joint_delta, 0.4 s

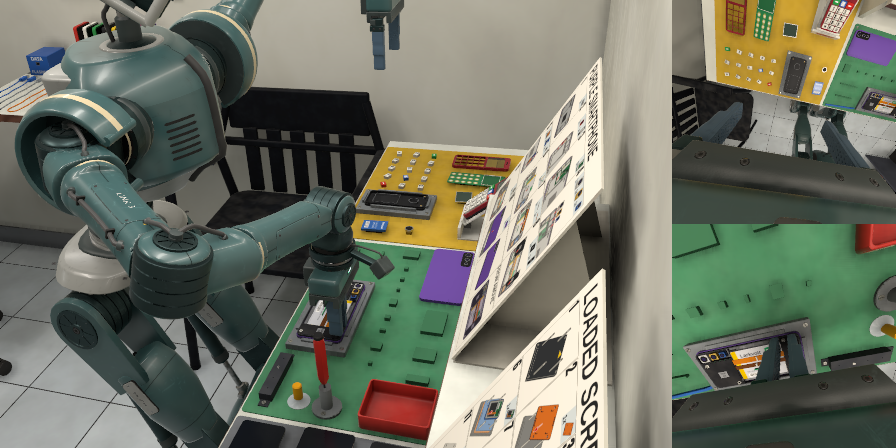R joints 84 40 -101 114 -100 78 -105, 390 -138 34, 0 0 -100, 0 -100 0, 12. L joints -12 122 30 110 125 -92 33, 365 337 320, 0 0 -100, 0 -100 0, 110. Torso joints 366. Base. Camera 698 -992 759, -28 81 -51, 95 29 -7

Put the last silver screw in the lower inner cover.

R520596488583498502486500 L500499499501499501500500 B500500500
